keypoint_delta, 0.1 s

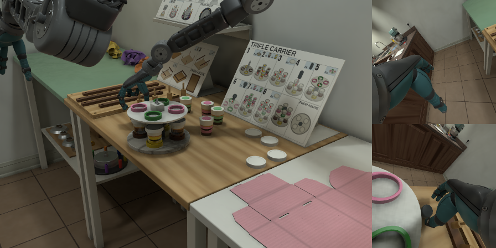R -187 474 1250, 0 100 0, -100 0 10, 60, tips 15 9 125, 24 84 126, 6 84 125, -10 40 66. L -462 269 960, 0 100 0, 87 0 -50, 96, tips 15 12 123, 21 -106 124, 4 -106 125, -13 -107 122. Base. Camera 551, 0 40 92, 100 1 0

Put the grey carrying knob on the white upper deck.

R500504499504500500495500500t500500500i500500500m500500500r500500500 L500500500 B500500500
